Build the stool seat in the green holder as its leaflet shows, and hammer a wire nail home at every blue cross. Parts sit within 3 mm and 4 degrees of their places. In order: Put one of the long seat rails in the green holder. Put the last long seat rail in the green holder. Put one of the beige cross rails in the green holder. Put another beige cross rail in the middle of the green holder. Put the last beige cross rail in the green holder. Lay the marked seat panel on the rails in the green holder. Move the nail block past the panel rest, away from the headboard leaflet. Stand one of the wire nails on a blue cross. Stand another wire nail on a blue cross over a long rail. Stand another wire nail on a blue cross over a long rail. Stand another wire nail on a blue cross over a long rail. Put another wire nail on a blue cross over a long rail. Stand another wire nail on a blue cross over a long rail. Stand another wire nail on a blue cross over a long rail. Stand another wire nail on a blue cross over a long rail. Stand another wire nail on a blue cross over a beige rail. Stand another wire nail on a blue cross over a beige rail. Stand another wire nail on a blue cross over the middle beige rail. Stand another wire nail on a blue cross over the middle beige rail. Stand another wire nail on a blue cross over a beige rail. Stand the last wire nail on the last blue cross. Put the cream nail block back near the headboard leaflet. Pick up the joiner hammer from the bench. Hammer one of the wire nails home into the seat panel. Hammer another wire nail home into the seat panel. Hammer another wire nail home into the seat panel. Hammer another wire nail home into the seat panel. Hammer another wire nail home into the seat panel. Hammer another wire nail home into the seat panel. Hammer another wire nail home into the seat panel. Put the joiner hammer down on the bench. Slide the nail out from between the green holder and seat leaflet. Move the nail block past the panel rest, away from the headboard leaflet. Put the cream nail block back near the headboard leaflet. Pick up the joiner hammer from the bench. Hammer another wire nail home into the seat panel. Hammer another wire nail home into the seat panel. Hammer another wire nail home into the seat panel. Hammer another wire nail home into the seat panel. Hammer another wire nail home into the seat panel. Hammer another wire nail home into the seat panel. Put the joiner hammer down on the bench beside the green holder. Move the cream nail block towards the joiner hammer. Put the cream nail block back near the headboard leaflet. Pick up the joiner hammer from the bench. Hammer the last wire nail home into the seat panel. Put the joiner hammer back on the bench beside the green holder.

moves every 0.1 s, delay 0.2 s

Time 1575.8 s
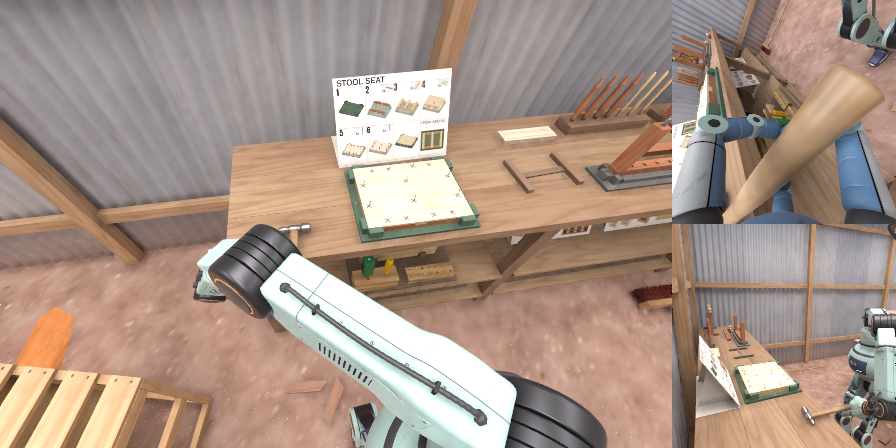C554 R480691330586550511450587494002t500488628i507501622m493501622e473590299 E490554

Rt500489508i519514512
Rt500488507i521515511
Ri515509505
hold
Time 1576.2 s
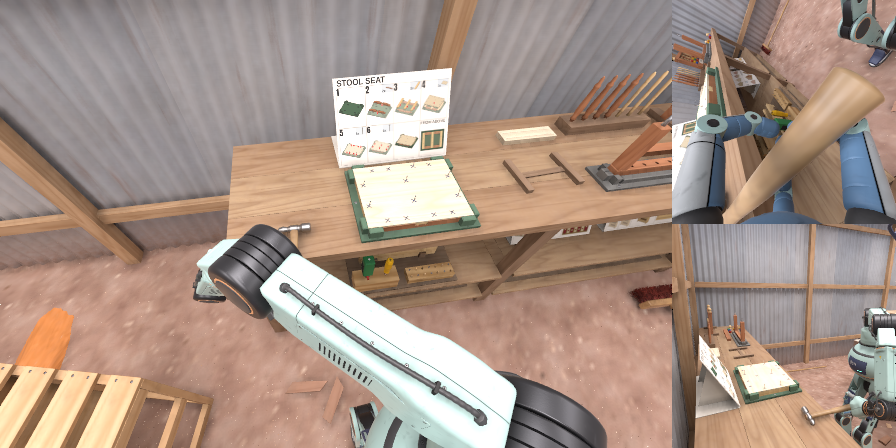C554 R479691329586550511450587494019t500482630i516510632m486507630e473590299 E490554

Ri503501500
Rt500505500i500499498m504498501
Ri492494497m504498500
Ri491493497m504498500
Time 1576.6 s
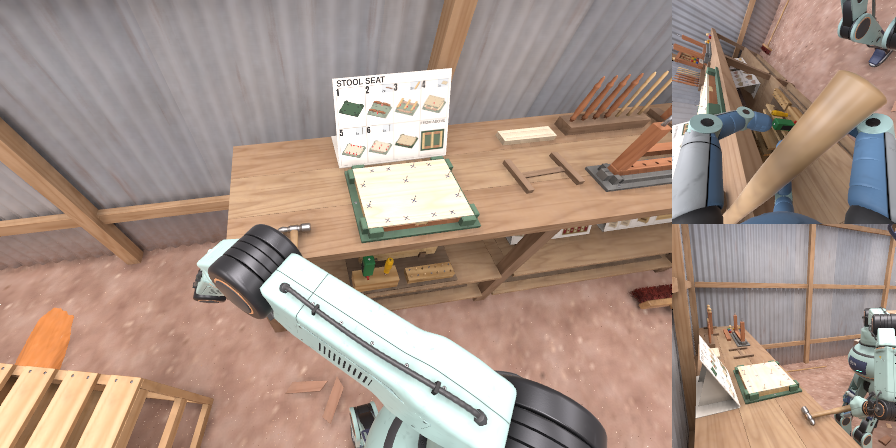C554 R480691329586550511450587494038t500477633i530519636m480511632e473590299 E490554

Ri491494498
hold
Ri495496499
Rt500498500i499499499m501500500
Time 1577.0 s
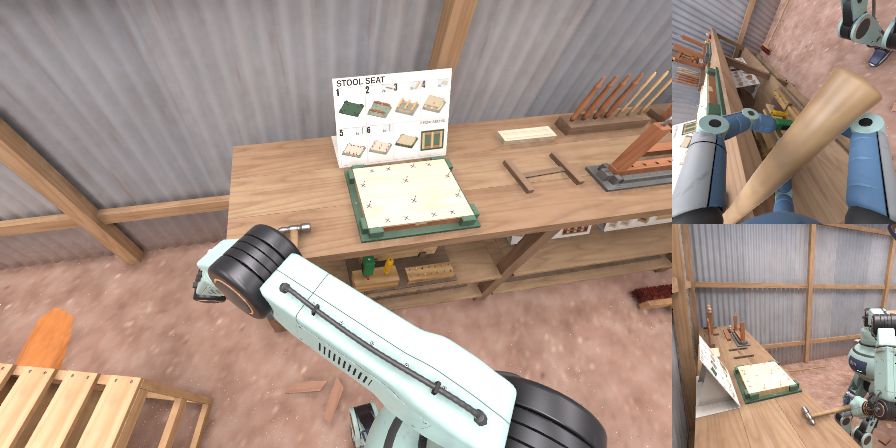C554 R480691329586550511451587494025t500482633i522513634m484509633e473590299 E490554

Rt500502498i495497497m505498497
Rt500506496i491495494m510494494
Rt500512492i484490488m517490487
Rt500517488i479487482m521488481
